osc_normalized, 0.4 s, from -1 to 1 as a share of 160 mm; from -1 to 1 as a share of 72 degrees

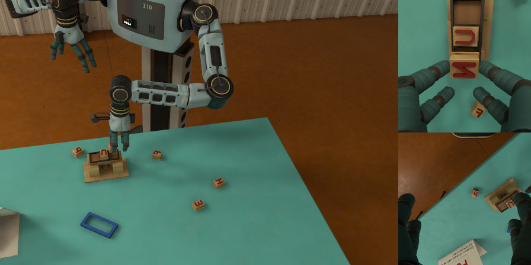R 403 -80 339, 0 0 -100, 0 100 0, 112, tips 19 -66 131, 19 66 131, -19 66 131, -19 -66 131. L 484 134 125, 14 -1 -99, -75 -65 -10, 29, tips 19 22 131, 19 -23 131, -19 -21 131, -19 19 130. Base. Camera 1229 687 1110, -67 -24 -70, -42 90 9

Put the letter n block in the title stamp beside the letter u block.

[0.000, 0.000, 0.000, 0.000, 0.000, 0.000, -1.00, 0.000, 0.000, 0.000, 0.000, 0.000, 0.000, 0.000, 0.000, 0.000, 0.000, 0.000, 0.000, 0.008, 0.001, -0.109, 0.000, 0.000, 0.000, 0.76, 0.000, -0.006, -0.004, 0.000, -0.003, 0.000, 0.000, 0.001, -0.003, 0.000, 0.001, -0.003, 0.000, 0.000, 0.000]
